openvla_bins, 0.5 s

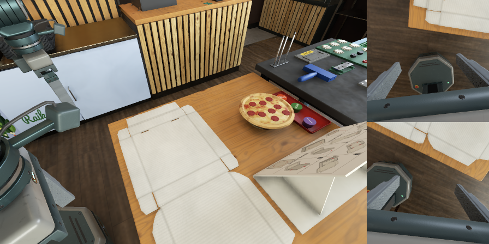R -171 177 287, 5 69 72, 69 50 -53, 128. L -377 -69 564, 5 69 72, 69 50 -53, 128. Base. Camera 571, -6 -69 -72

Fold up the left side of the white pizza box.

128 128 128 128 128 128 255 128 128 128 128 128 128 255 146 174 107
